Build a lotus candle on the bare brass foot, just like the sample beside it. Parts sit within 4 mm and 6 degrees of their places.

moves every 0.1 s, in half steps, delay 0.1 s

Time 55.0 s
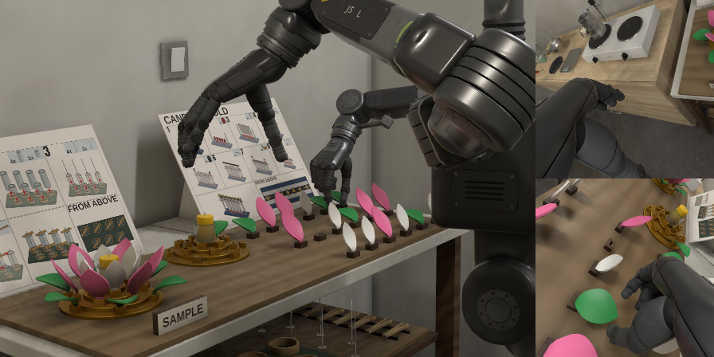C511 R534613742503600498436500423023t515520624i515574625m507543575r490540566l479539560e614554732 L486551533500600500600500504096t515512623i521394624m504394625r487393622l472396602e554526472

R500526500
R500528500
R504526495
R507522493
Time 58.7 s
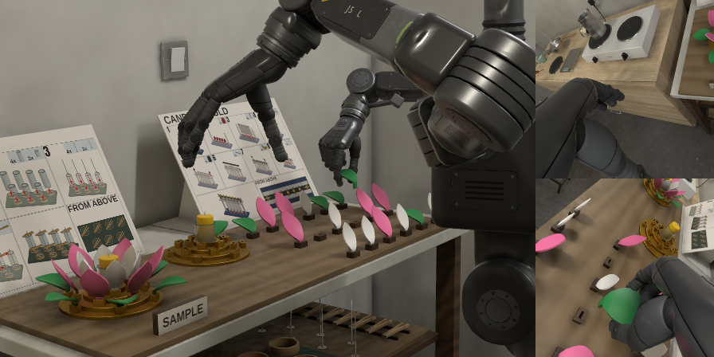C511 R539600738502600499436500423014t515527624i516568625m507544565r490542558l478541552e621550731 L487551533500600500600500504096t515512623i521394624m504394625r487393622l472396602e554526472

R486498490500514500500
R475496481501528502500
R465496471501540502500
R456496460498554501500
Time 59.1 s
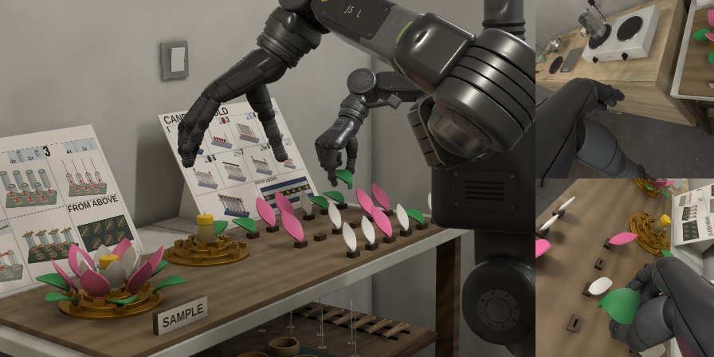C511 R535600735501600499426500433014t515527624i516568625m507544565r490542558l478541552e623549731 L487551533500600500600500504096t515512623i521394624m504394625r487393622l472396602e554526472

R447500454498564501500
R442500450501568502500
R442498450501566502500
R442498450501566502500
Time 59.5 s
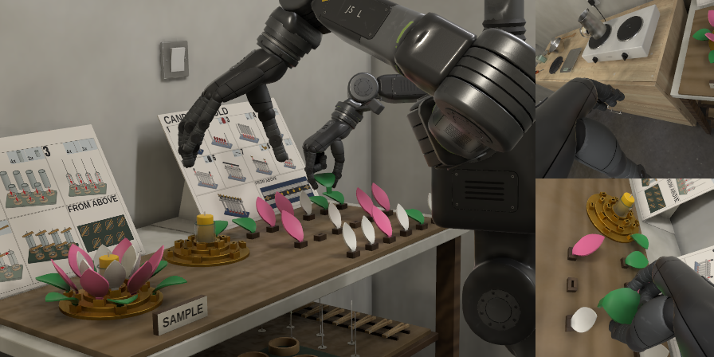C511 R525600726500600499404500471014t515527624i516568625m507544565r490542558l478541552e624549731 L487551533500600500600500504096t515512623i521394624m504394625r487393622l472396602e554526472

R444500451499566503500e457492505
R443500449499568503500
R440498449501570502500
R439498450501570502500
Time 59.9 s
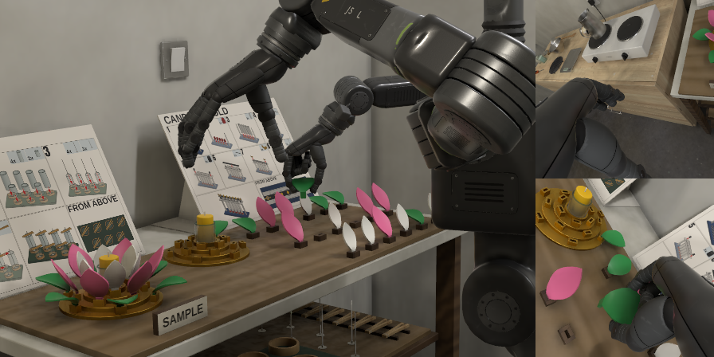C511 R514600715499600499402499517014t515527624i516568625m507544565r490542558l478541552e616548732 L487551533500600500600500504096t515512623i521394624m504394625r487393622l472396602e554527472

R437498451501572502500
R436498449501572502500
R438498448503572501500
R442502450503570501500
